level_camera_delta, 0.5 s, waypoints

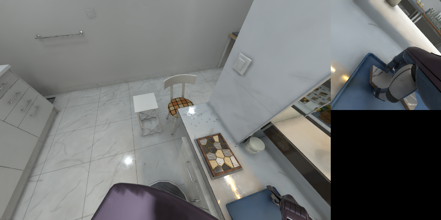R 580 744 -12, 2 100 0, 98 -2 22, 20, tips 13 16 104, 13 61 106, 5 37 58, -8 34 52, -17 33 47. Base. Camera 767, 0 79 62, 100 0 0

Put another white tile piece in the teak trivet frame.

R477457537500463500485t501508499i501493498m500500497r500500498l500500498 B500500500
